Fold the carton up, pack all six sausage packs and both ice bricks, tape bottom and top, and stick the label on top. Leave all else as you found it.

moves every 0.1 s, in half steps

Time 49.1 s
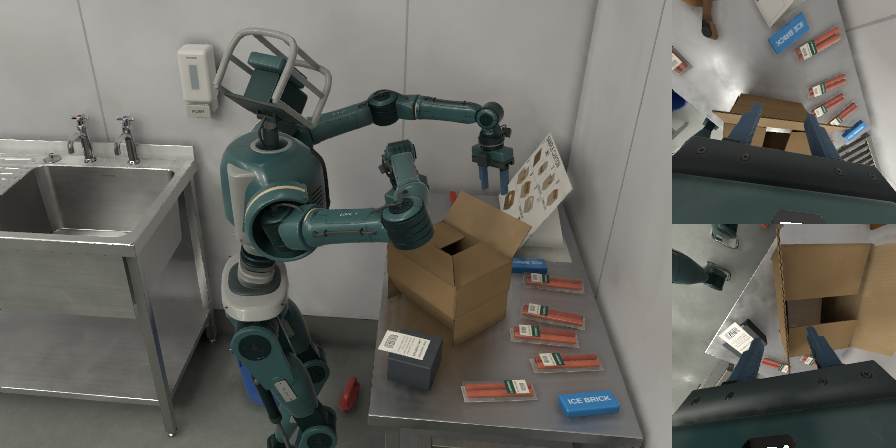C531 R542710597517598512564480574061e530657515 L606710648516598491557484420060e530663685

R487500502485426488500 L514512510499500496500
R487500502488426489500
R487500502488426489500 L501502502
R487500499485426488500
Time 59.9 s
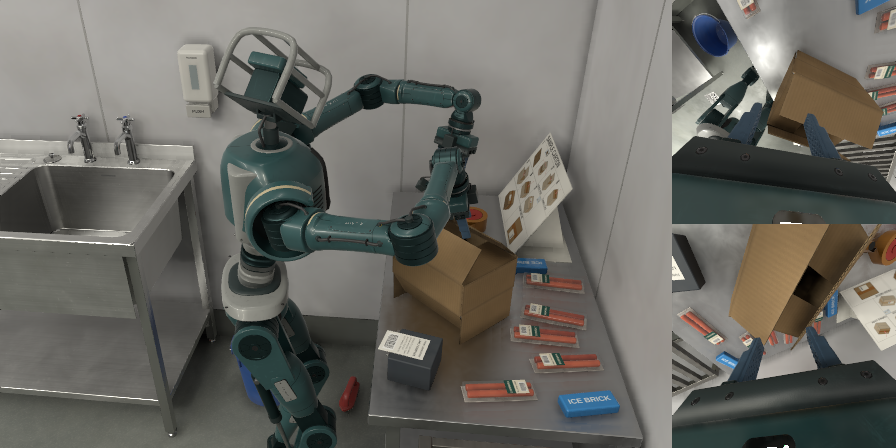C531 R576710596530593520516475595061e532666515 L573703657480597487571506430060e521658705

R566488415530590516500 L447462612514478496500e431476587
R563490410530590516500 L438466609513478494500e422482585
R557490405529590514500 L427470604513478494500e414490584
R552492401530590513500 L419474599510476493500e404498580
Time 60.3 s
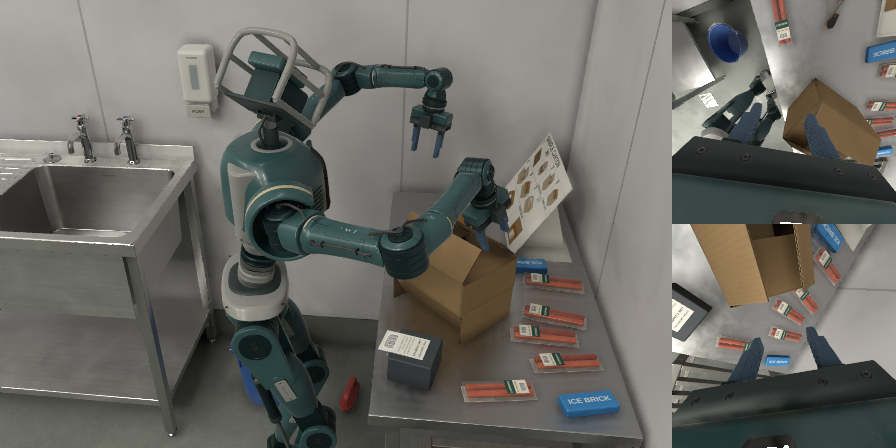C531 R591708574532593519579463549061e527668507 L557695683487599494584508446060e504654723

R547494397532590515500 L412482592509476492500
R543494392532588515500 L406490586509476492500
R536494387530588513500 L398498575507476493500
R531498384532590512500 L396506564506474491500
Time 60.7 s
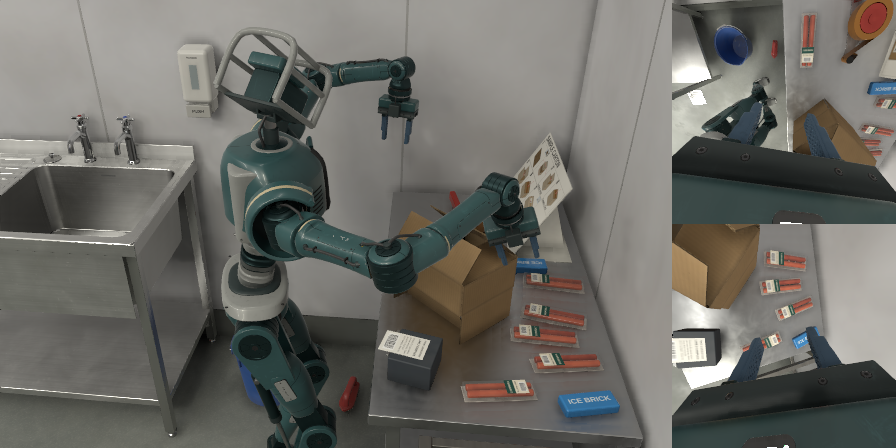C531 R600706551535592518593469481061e521671500 L537694700495600498592504462060e482659739

R524500381532590512500 L411510547504478492500
R518500380534588511500 L435510529503484493500
R511502380534588511500e463502469 L466508513
R506504383531584511500 L489504505502498499500
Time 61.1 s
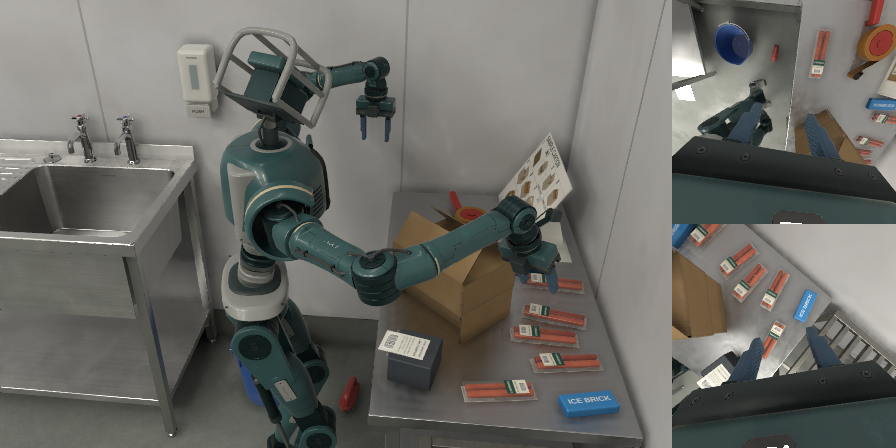C531 R603707525538591516561488422061e513672493 L525696706500600499596500471060e466668744

R502502402527568508500
R500504431521550506500
R497502463509526503500
hold
